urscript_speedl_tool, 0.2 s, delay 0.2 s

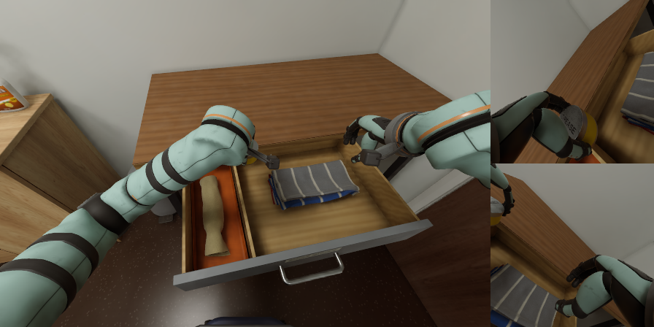R 229 299 285, 0 99 17, 0 -17 99, 33, tips 12 17 105, 18 62 105, 3 62 105. L 4 351 327, 3 99 16, -18 16 -97, 51, tips 11 -9 105, 18 -72 105, 3 -73 105. Base. Head 0 36. Camera 529, 0 77 64, 100 0 0

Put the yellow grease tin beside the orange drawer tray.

speedl(in_tool([0.000, 0.000, 0.000, 0.00, 0.00, 0.00]), a=5) # right
rq_move(151) # right
set_thumb([0.000, 0.000, 0.000]) # right
set_index([0.000, 0.000, 0.000]) # right
set_middle([0.000, 0.000, 0.000]) # right
speedl(in_tool([0.044, 0.033, 0.059, -0.03, 0.00, 0.02]), a=5) # left
rq_move(139) # left
set_thumb([0.007, 0.000, 0.000]) # left
set_index([0.000, 0.000, 0.000]) # left
set_middle([0.000, 0.000, 0.000]) # left
set_base([0.000, 0.000, 0.00])
set_head([0.00, 0.00])
